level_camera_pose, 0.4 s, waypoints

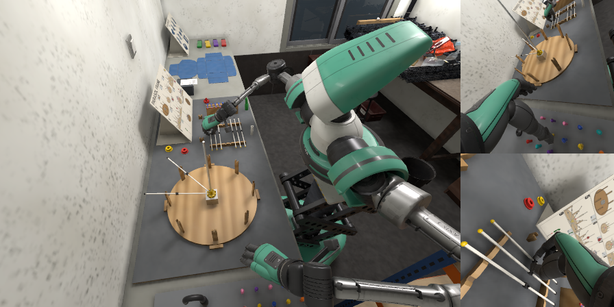R -127 792 901, -4 94 33, -99 0 -14, 0, tips 15 37 124, 16 56 126, 6 44 74, -10 40 65, -21 39 59. L 90 650 181, 0 100 -1, 68 -1 -73, 96, tips 15 12 123, 21 -106 124, 4 -106 125, -12 -107 122, -28 -104 102. Base. Camera 826, -1 73 69, 100 2 0
R468698475496594533401500486000t500500500i500500500m500500500r500500500l500500500 L523662295500600499568499427096t500500500i500500500m500500500r500500500l500500500 B500500500

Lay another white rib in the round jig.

R468691472492594533403500477000t501509497i501492498m500500495r500500495l501501496
